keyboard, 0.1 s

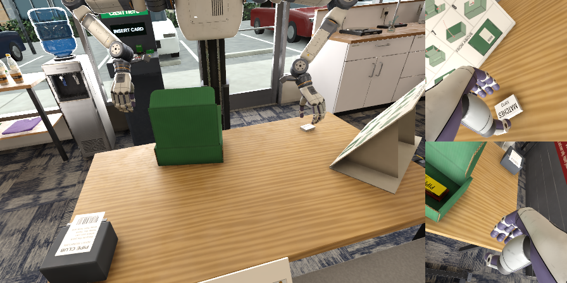R -368 353 891, 0 100 9, -1 9 -100, 29, tips 15 25 124, 21 69 125, 4 69 126, -12 69 121, -27 71 109. L 391 470 910, 0 100 0, -44 0 90, 57, tips 15 -11 125, 21 -83 126, 4 -83 126, -13 -83 122, -28 -85 109. Base. Camera 528, -4 53 85, 100 7 0

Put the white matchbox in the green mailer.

L> f10
